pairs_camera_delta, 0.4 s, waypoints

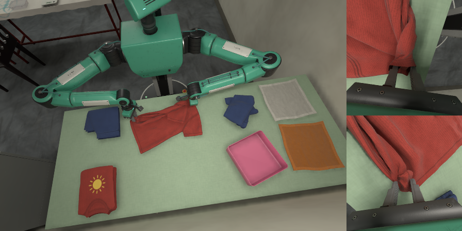R -254 14 1013, 8 55 83, -22 83 -52, 28. L 121 -100 1037, 3 18 98, -14 -97 18, 28. Base. Camera 947, -6 -40 -91

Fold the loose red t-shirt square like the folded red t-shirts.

R: position x=+1 y=-1 z=-4 rotation rx=-0.2 ry=+0.1 rz=+0.3 grip=+3 | L: position x=-1 y=-2 z=-5 rotation rx=-0.5 ry=+0.0 rz=+0.1 grip=+3 | base forward=+0 left=+1 turn_left=+0.0
